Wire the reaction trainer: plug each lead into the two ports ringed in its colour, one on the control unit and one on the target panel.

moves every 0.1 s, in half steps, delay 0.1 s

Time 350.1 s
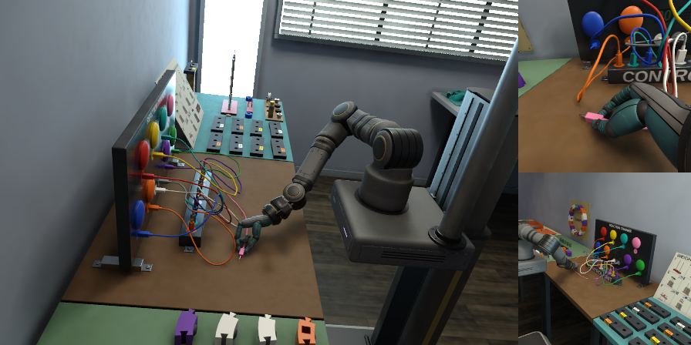C529 R513679468484564425402500521000t514531604i513550605m505537558e585605549

R491478506m500500497
R483454515500502500500
R472426531500508500500t500510497i501491497
R464410548500516500500t500506498i501494498m500500498
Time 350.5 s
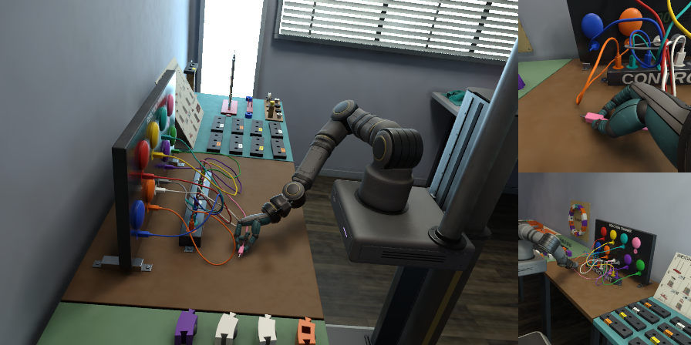C529 R511676469484564425402500521000t513531604i513550605m505537555e585600550

R463400566500524500500t500505499i500495499m500501499
R463394578500528500500i501495499
R468392585500532500500m500500501
R470392592500534500500
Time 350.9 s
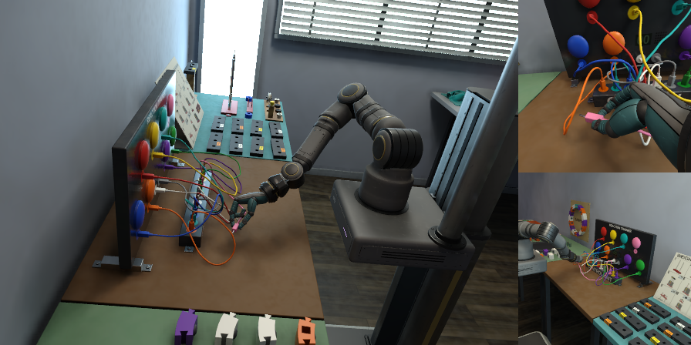C529 R505661479475565428406500533002t513530605i513551605m505538554e589584549

R476394597500534500500t501506498i501494498
R483398603500534500500t501505498
R488404608500536500500
R495412613500538500500
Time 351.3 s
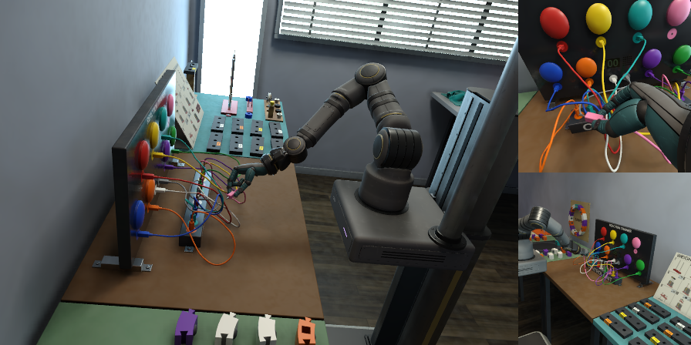C529 R501644495462565434413500550001t514530605i513550605m505537555e599568544

R500420618500540500500t500506498
R505428625500542502500t500508498i500493498
R508436628500544502500t500506498i500495498m500500499
R508444632500546502500
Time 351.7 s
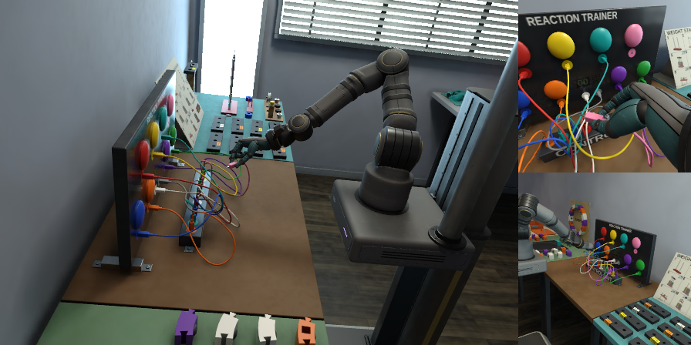C529 R501632513449565443426500567001t514530604i513550605m505537555e609557537

R504450631500548500500i501495499m500501500
R494454627500550500500m500500501e498456457
R471462621500550500500t500505499
R444470612500550500500
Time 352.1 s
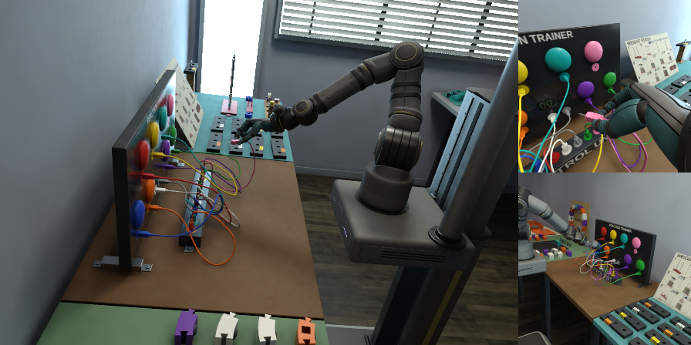C529 R501624534436564458445500584001t514531604i513551606m505537555e610550530

R416478600500548500500t500506499i501493498
R394486586502546500500t501507498i501492497m500500499
R380492575502542500500t501509497i501491497m500501498
R372500561502540500500t501510497i502490497e365526483
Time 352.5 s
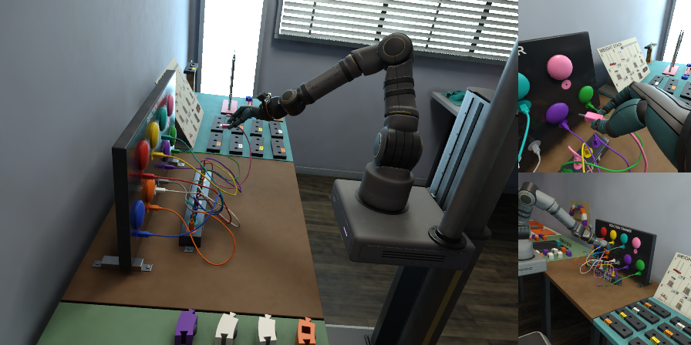C529 R489621550427564475468501595001t514530605i513550605m505537555e593548526

R371512545502538500500t501511496i502489496e370546490
R375526527502536498500i502488496m500500499e377562495
R382538510502534498500
R390542500500532498500
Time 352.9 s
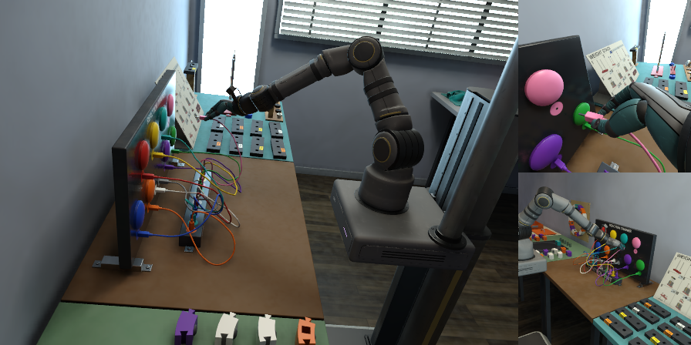C529 R469622558424564490487500599001t514531604i513550605m505538553e574556525

R408536493500524498500t500511496
R428526493
R456516494
Rt500507498i501492498
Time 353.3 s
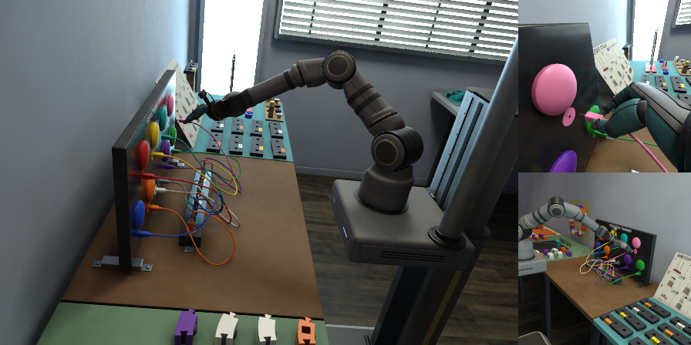C529 R455627558423564499499500600001t514531604i513550605m505538553e562565524

R492502499502502500500t500504499i501495499
Rm500500501
Rm500500502
hold
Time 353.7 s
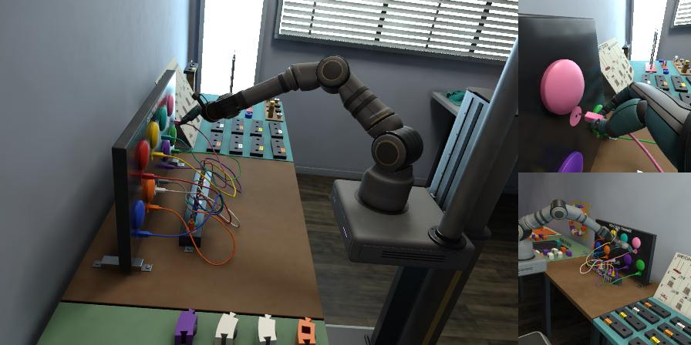C529 R453628558423564500500500600002t514530605i514551606m505538553e561566523

hold
hold
R498498500500502492500
R496496497501502486500
R497496495500502480500
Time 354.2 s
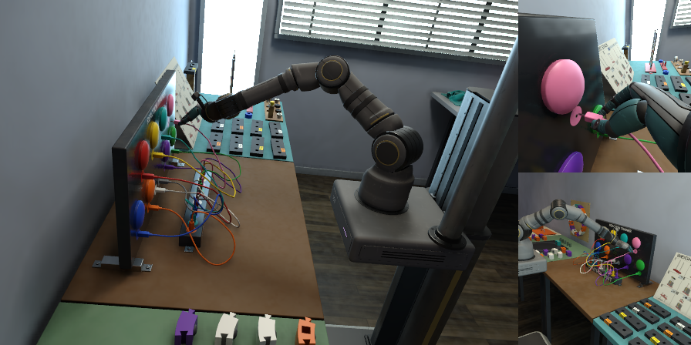C529 R453628558424565501501500600002t514530605i514551606m505538555e560566523

R497496495500502480500
R494502497
R489506502
R487506504501500496500
